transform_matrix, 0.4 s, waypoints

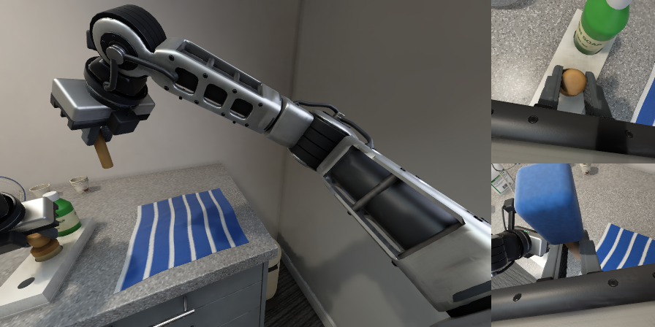R 511 119 592, 57 54 -62, 69 -72 0, 16. L 534 291 379, 55 16 -82, 27 -96 -1, 27. Base. Head -21 23. Camera 127 -33 665, 86 -33 -39, -36 -93 0
right matrix: 0.447 0.689 0.570 0.511 0.427 -0.725 0.541 0.119 0.786 0.002 -0.618 0.592; gripper: 0.016
left matrix: 0.792 0.267 0.549 0.534 0.215 -0.964 0.159 0.291 0.572 -0.007 -0.820 0.379; gripper: 0.027
base: 0.000 0.000 0.000
head: -0.366 0.401

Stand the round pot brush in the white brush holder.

right matrix: 0.447 0.689 0.571 0.511 0.427 -0.725 0.541 0.119 0.786 0.002 -0.618 0.592; gripper: 0.000
left matrix: 0.792 0.267 0.549 0.534 0.215 -0.964 0.158 0.290 0.572 -0.007 -0.821 0.369; gripper: 0.000
